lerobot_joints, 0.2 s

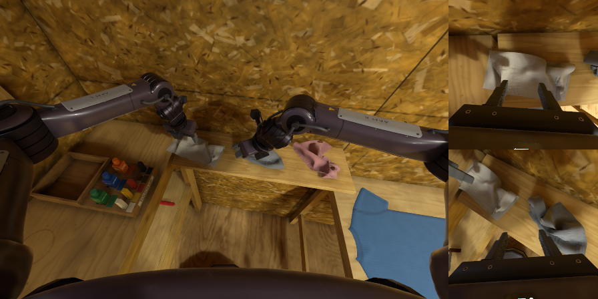R joints 82 44 -91 108 -60 -20 122, 528 -80 1118, 38 27 -89, 45 -89 -8, 60. L joints 86 32 -97 76 -66 -8 116, 622 151 1087, 26 -9 -96, -29 -96 1, 59. Torso joints 930. Base. Head 0 52. Camera 133 0 1634, 62 0 -79, 0 -100 0
{"right_j1.pos": 81.8, "right_j2.pos": 43.8, "right_j3.pos": -91.2, "right_j4.pos": 108.2, "right_j5.pos": -59.5, "right_j6.pos": -20.1, "right_j7.pos": 121.9, "right_grip.pos": 55, "left_j1.pos": 86.0, "left_j2.pos": 31.8, "left_j3.pos": -96.7, "left_j4.pos": 75.8, "left_j5.pos": -66.0, "left_j6.pos": -7.8, "left_j7.pos": 116.3, "left_grip.pos": 54, "t1.pos": 930.3, "forward.pos": 0.0, "left.pos": 0.0, "turn_left.pos": 0.0, "pan.pos": 0.0, "tilt.pos": 51.6}

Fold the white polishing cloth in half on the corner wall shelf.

{"right_j1.pos": 81.9, "right_j2.pos": 51.5, "right_j3.pos": -91.1, "right_j4.pos": 111.8, "right_j5.pos": -55.2, "right_j6.pos": -16.1, "right_j7.pos": 109.0, "right_grip.pos": 55, "left_j1.pos": 86.8, "left_j2.pos": 30.6, "left_j3.pos": -97.5, "left_j4.pos": 76.4, "left_j5.pos": -65.7, "left_j6.pos": -8.2, "left_j7.pos": 118.1, "left_grip.pos": 54, "t1.pos": 931.3, "forward.pos": 0.1, "left.pos": 0.0, "turn_left.pos": 0.0, "pan.pos": -0.1, "tilt.pos": 51.6}
